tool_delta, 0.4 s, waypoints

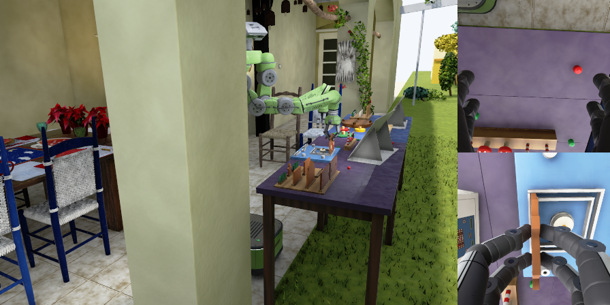R 627 523 2096, 2 100 7, -89 -1 45, 2, tips 19 -7 146, 18 11 146, -18 11 146, -18 -8 146. L 671 517 2483, 0 100 0, 47 0 88, 126, tips 18 74 147, 18 -74 147, -18 -74 147, -18 74 147. Base. Camera 1447, -1 27 96, 100 4 0

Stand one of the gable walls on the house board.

R500500506501504500498t500516492i500477488m500478489r500520489 L501500500500500500500 B500500500
